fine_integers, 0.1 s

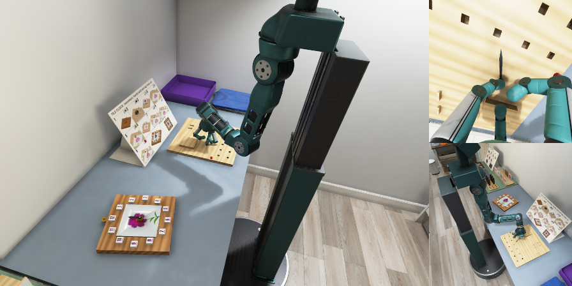R 319 -238 35, 0 0 -100, 19 98 0, 11, tips 0 1 152, 17 10 113, -17 10 112. Base. Camera 118 841 857, 12 -79 -60, -97 -21 9
31913,-23823,3490,3016,31248,-1,1082,0,111,15175,1726,996,11302,-1739,1004,11240,0,0,0

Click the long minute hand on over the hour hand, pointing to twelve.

31863,-23844,4769,3025,31274,16,1135,0,-176,15316,1742,990,11294,-1756,998,11233,10,2,-3
